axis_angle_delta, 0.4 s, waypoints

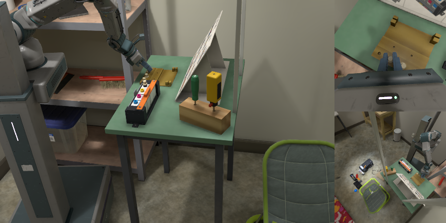R 261 -492 39, 23 -57 -79, -93 -36 0, 12. Base. Camera -1382 -698 856, 84 7 -54, 4 -100 -6

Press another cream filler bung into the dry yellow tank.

position: -4.5 0.1 5.0; rotation: 0.14 0.07 -0.99 5.4; gripper: 0.7
base: 0.0 0.0 0.0
